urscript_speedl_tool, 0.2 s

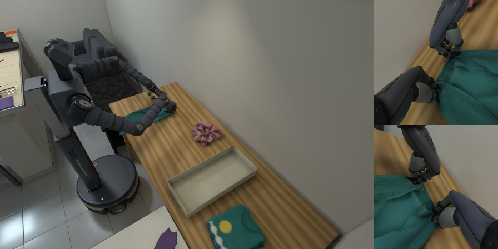R -141 1077 1275, 0 100 1, 43 -1 90, 0, tips 15 37 125, 21 51 126, 5 52 126, -13 48 122, -28 49 109. L -203 1080 1373, 0 100 0, -100 0 0, 0, tips 12 -47 122, 21 -44 123, 2 -50 125, -13 -47 122, -28 -49 109. Base. Camera 1896, 0 69 72, 100 0 0

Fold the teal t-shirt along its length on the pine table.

speedl(in_tool([0.002, 0.000, 0.002, 0.00, 0.00, 0.00]), a=5) # right
rq_move(255) # right
set_thumb([0.000, 0.000, 0.000]) # right
set_index([0.000, 0.000, 0.000]) # right
set_middle([0.000, 0.000, 0.000]) # right
set_ring([0.000, 0.000, 0.000]) # right
set_little([0.000, 0.000, 0.000]) # right
speedl(in_tool([0.001, 0.000, 0.006, 0.00, 0.00, 0.00]), a=5) # left
rq_move(255) # left
set_thumb([0.000, 0.000, 0.000]) # left
set_index([0.000, 0.000, 0.000]) # left
set_middle([0.000, 0.000, 0.000]) # left
set_ring([0.000, 0.000, 0.000]) # left
set_little([0.000, 0.000, 0.000]) # left
set_base([0.000, 0.000, 0.00])
